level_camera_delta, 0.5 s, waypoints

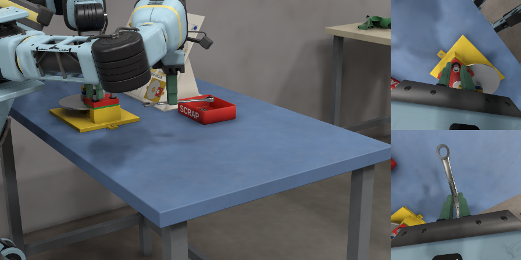R -63 400 1474, 1 100 1, 19 0 -98, 13. L -281 441 1688, 0 100 1, -88 0 48, 22. Base. Camera 533, -1 31 95, 100 2 0

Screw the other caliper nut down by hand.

R500500500500500500487 L500500500500541501478 B500500500
